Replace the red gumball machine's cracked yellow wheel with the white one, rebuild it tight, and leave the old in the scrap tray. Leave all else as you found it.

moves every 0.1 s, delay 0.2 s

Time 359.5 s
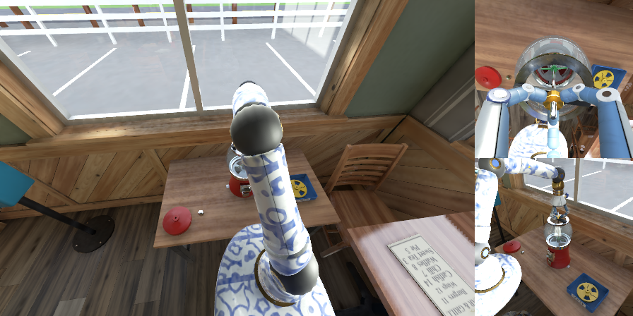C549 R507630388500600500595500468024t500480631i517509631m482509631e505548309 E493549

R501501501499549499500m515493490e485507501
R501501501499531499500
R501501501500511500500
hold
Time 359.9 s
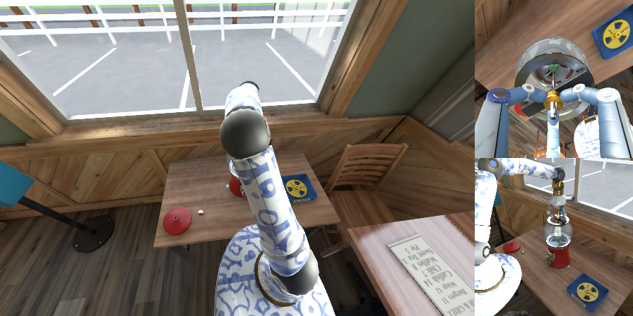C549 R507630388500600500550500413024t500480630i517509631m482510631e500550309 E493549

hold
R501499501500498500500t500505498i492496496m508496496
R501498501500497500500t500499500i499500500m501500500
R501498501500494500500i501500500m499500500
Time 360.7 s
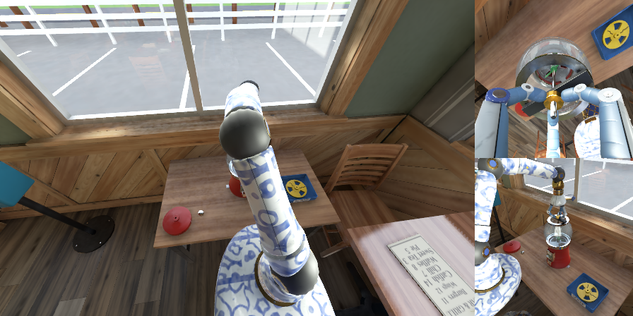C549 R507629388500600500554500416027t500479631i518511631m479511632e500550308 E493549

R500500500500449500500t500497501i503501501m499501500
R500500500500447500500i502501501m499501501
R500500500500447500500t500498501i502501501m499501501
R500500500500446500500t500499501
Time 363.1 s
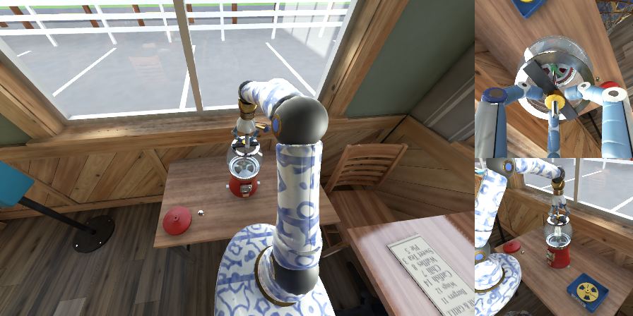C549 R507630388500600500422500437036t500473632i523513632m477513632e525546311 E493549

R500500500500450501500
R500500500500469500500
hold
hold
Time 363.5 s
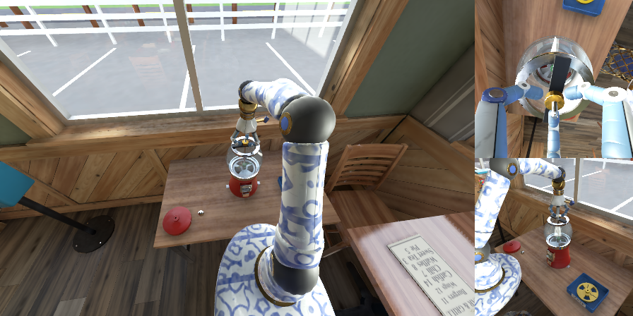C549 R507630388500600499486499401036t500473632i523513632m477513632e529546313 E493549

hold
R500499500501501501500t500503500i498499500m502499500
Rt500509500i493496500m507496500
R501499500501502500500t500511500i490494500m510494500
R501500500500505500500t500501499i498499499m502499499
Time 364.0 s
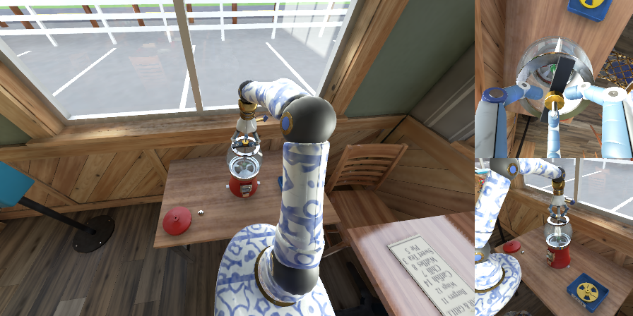C549 R507630388500600500489500401036t500474632i523513632m478513632e529546312 E493549

R500500500500511500500t500501497i495497495m507496494
R500501500500519500500t500506494i488494490m513492489
R501500500500533500500i489494492m511493491e491499498
R501499501499545500500i489495493m511493492
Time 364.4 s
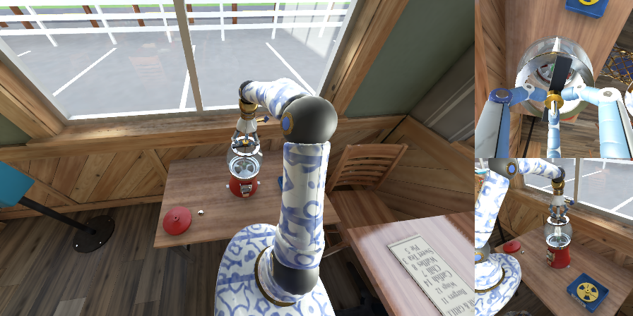C549 R507630388500600501481500402026t500480632i519510632m481511632e529546312 E493549

R501499501499551500500t500507496i488494492m513492491
R501499501500552500500t500508495i486493491m514491490
R501499501500552500500
R501499501499552500500
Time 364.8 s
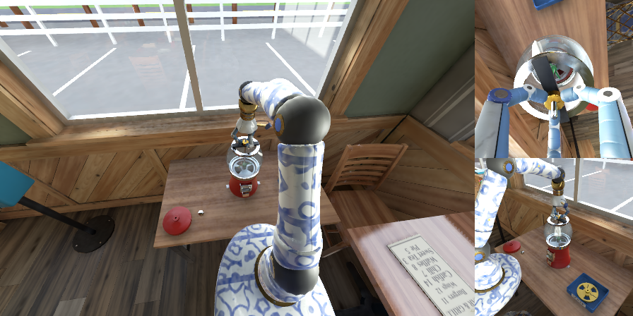C549 R507630388500600500427500431024t500481630i518509631m482511631e525546311 E493549

R501499501499553500500
R501499501500552500500
R501499501500552500500
R501499502499553501500
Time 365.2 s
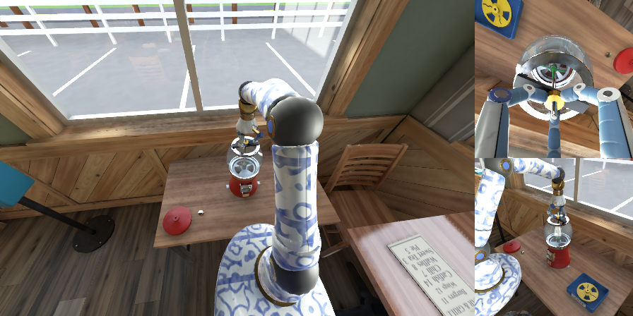C549 R507630387500600500400500493024t500481630i518509631m483511631e522545310 E493549

R501500502499553501500
R501500501500552500500
R501500501500552500500
R501500501500552500500
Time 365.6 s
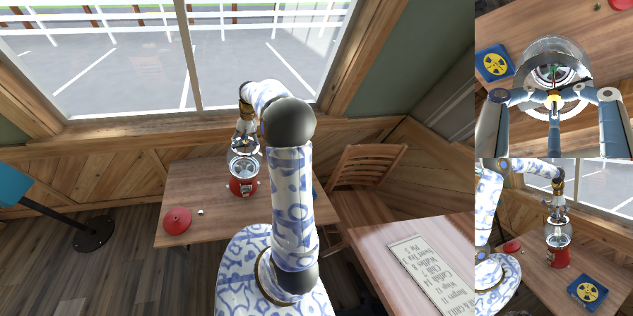C549 R507630388499600500432499573024t500481630i519509631m483511631e519546310 E493549

R501500501499552500500
R502500501499553501500
R502500501500553501500
R501500501500552500500i485495491e488502498
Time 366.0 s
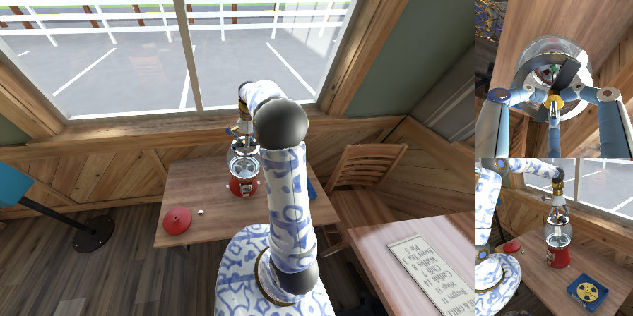C549 R507630388500600500503500600024t500480630i518509631m483510631e515546309 E493549

R501500501500552500500
R501500501500552500500
R502500501500552500500
R501500501499552500500
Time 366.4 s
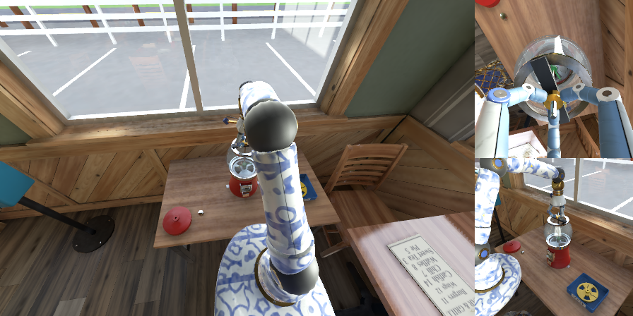C549 R507630388500600501573500568024t500480631i518509631m482510631e511547309 E493549

R501501501500552500500
R501501501500552500500
R501501501500552500500
R501501501500552500500
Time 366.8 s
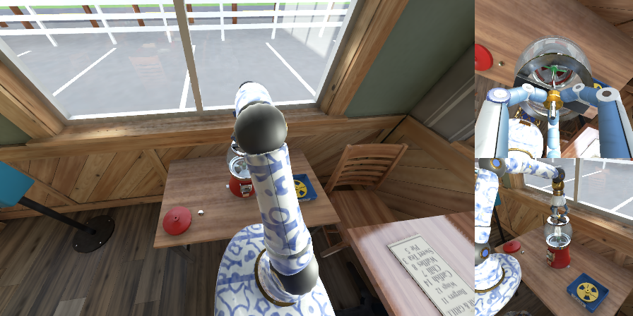C549 R507630388500600500600500497024t500480631i517509631m482509631e506548309 E493549

R501501501500552500500
R501501501500548500500e486506500
R501501501500530500500
R501501501500511500500
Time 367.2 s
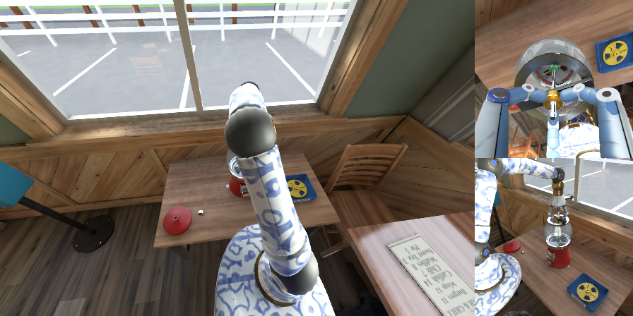C549 R507630388500600501568501427024t500480631i517509631m482509631e502549308 E493549

hold
hold
R501499501500498500500t500507496i490495493m512495493
R501497501500496500500t500502499i496498498m504498498
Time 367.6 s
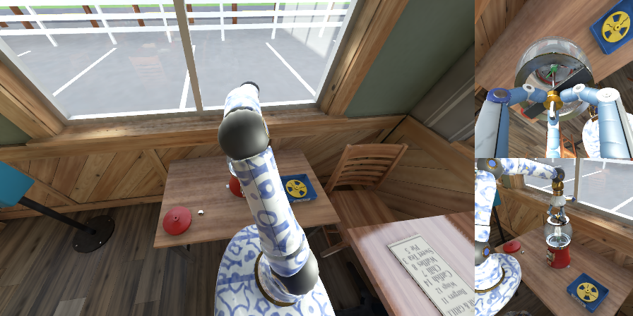C549 R507630388500600501545501411024t500480631i517509631m482510631e499550308 E493549

R501497501500493500500t500499500i501500500m500500501
R501497501500489500500t500498500i501500500m499500500
R500497500500477500500t500498500i502501500m499501500
R500499500500465500500t500497500i502501500m499501499
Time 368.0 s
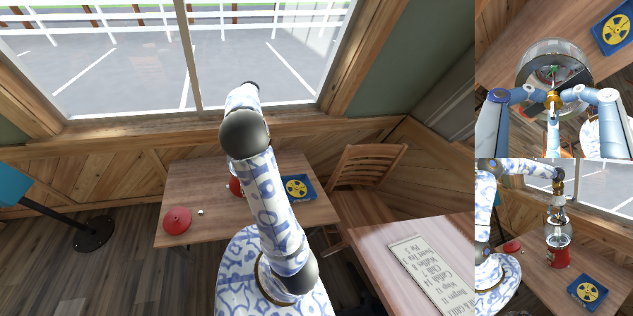C549 R507630387500600501548501412024t500480631i517510631m481510632e500550308 E493549

R500500500500455500500t500497500i503502500m498502499
R500500500501449500500
R500500500501447500500
R500500499500446500500t500499500i502501500m500501500
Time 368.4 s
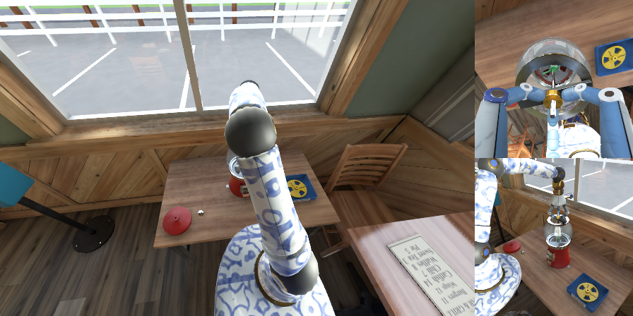C549 R507629388500600500585500447030t500477631i519511631m478511632e503549308 E493549

R500500500500446500500t500498501i502501501m500501501
R500500500501447500500
R500500500501446500500t500499501
R500500500500446500500t500499501
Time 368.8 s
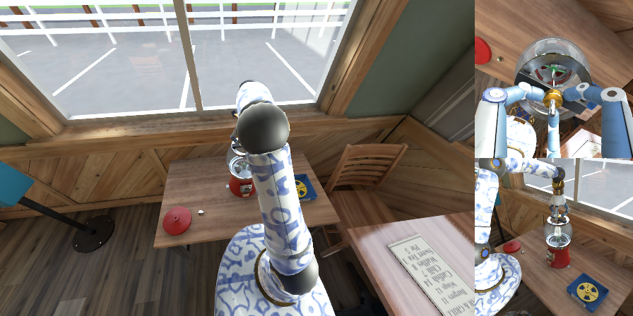C549 R507629388500600500597500525034t500475631i521512631m477512632e508547308 E493549

R500500500500446500500
R500500500501447500500
R500500499501447500500
R500500500500446500500
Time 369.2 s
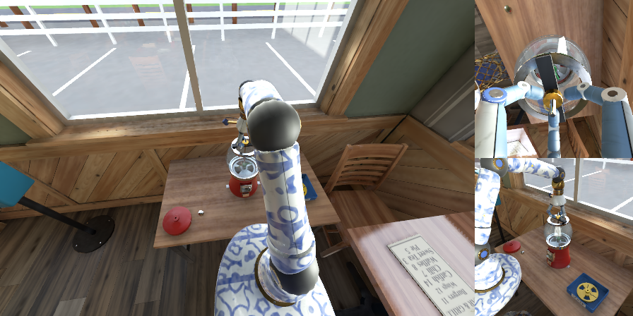C549 R507629388500600500556500583036t500474632i522513632m477513632e513546309 E493549

R500500500500446500500e505500502
R500500500500447500500
R500499500501447500500
R500499500501447500500
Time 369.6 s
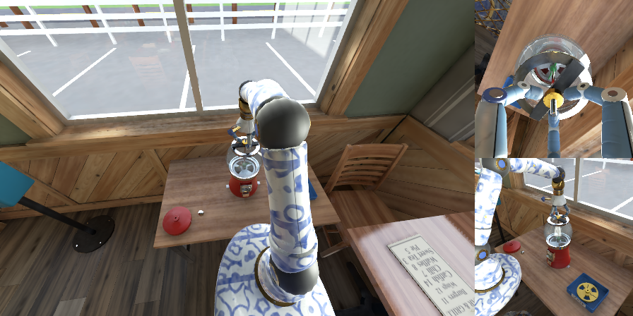C549 R507630388499600500469499595036t500473632i522513632m477513632e516546309 E493549

R500500500501446500500
R500500500501446499500
R500500500501446499500
R500500500500446500500
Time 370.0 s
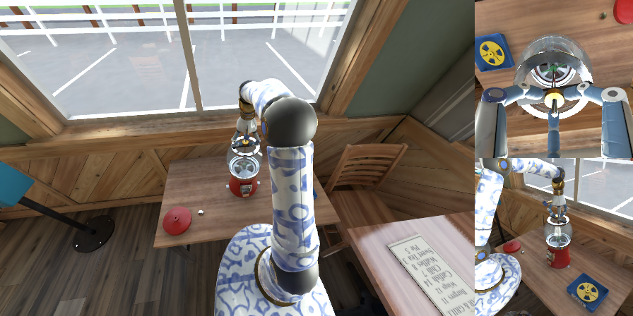C549 R507629388499600501410499543036t500473633i522513632m477513632e520545310 E493549

R500500500500446500500
R500500500501446500500
R500500499501447500500
R500500499501447500500
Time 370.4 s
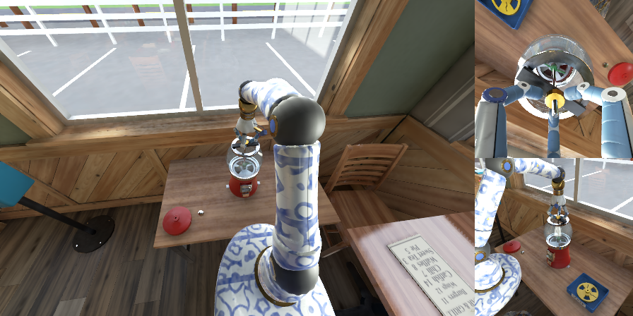C549 R507630388500600500407500463036t500473633i522513632m477513632e524546311 E493549

R500500500501446500500
R501500500500450500500
R501500500500469500500
R500500500500489500500
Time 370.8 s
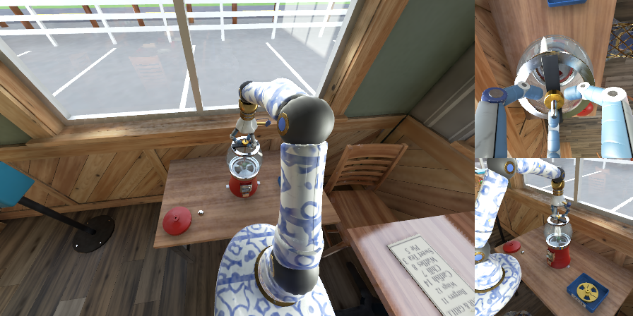C549 R507630388499600501463500407036t500473633i522513632m477513632e528546311 E493549

hold
hold
R500500500500501499500t500506500i496498501m505498500
Rt500512500i491495501m510495500
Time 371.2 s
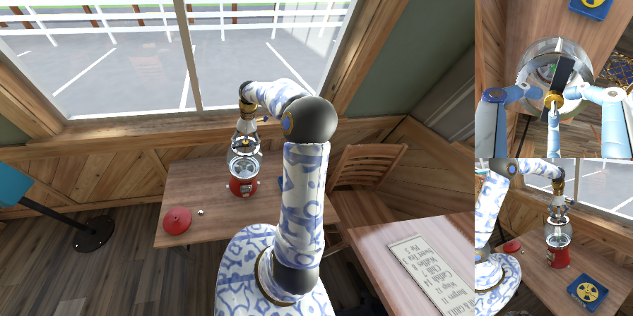C549 R507630388499600500490500401036t500473633i522513632m477513632e529546312 E493549

R500500500500502500500t500502499i498499499m503499499
R500500500500505500500t500505497i492496495m507495495
R500500500500511500500t500508494i487493490m513492490
R500500500500519500500t500512493i484491488m516490488
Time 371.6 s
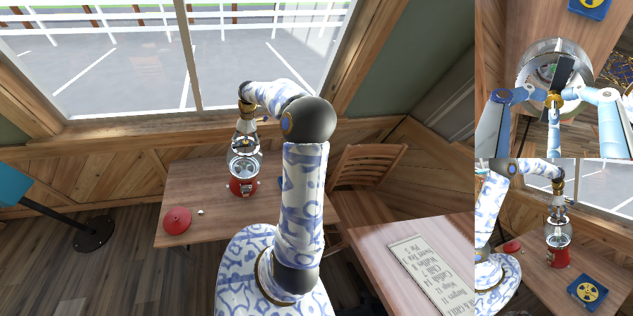C549 R507630388500600500488500401025t500480633i518510633m482511633e529546312 E493549

R500499500500533500500t500509495i486493491m513492491
R500499500500545500500t500508495i487493491
R500499500500551500500t500509495i486492490
R500499500499552500500t500510494i484492489m515491489e488500498
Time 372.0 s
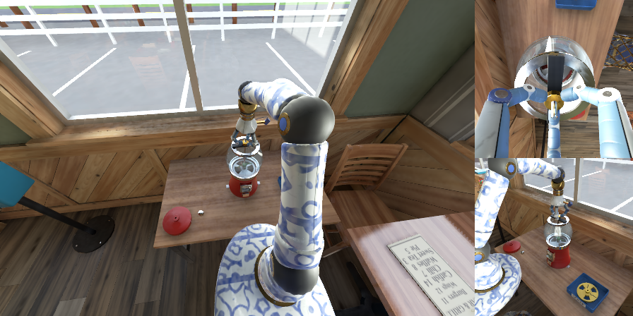C549 R507630388500600500459500409023t500481631i518510632m483510631e528546312 E493549

R500499500499552500500
R500500501500552500500
R500500501500553500500
R500500501500552500500
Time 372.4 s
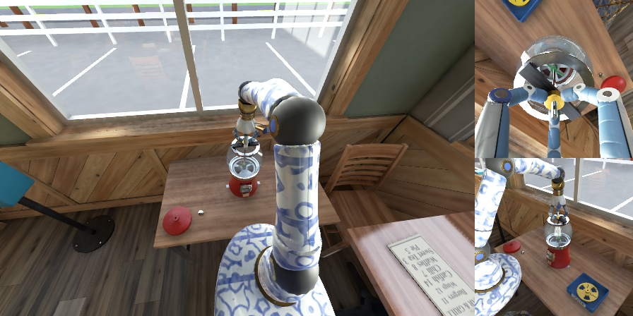C549 R507630387500600500407500464023t500481631i518510632m483511631e523546311 E493549

R500500501500551500500
R500500501500552500500
R500500501500553500500
R500500501500552500500
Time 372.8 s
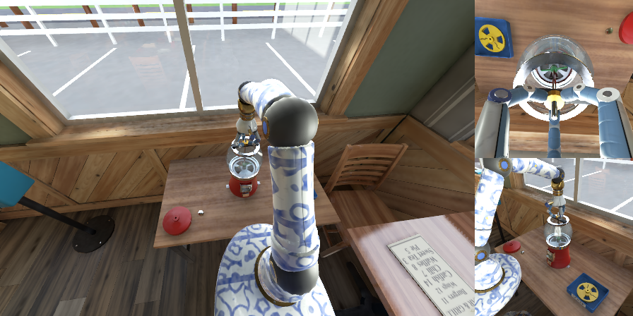C549 R507630387501600500409500541023t500481631i518510632m483511631e520546310 E493549

R500500501500551501500
R501500501500552501500
R501500502500552500500
R501501502500552500500
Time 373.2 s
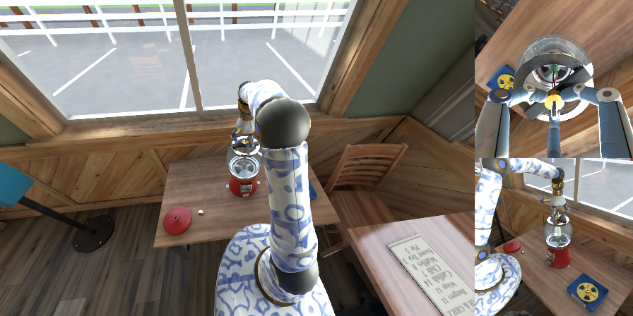C549 R507630387501600500455500589023t500481631i518509632m483510631e516546310 E493549

R501501501500552500500
R501501501500552500500
R501501501500552500500
R501501501500552500500e487503499
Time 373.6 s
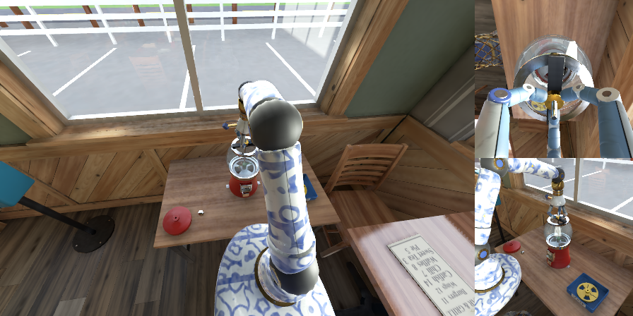C549 R507630387500600500542500591023t500480631i518509632m483510631e513546309 E493549

R501501501500552500500
R501501501500552499500
R502501501500552499500
R502501501500552500500
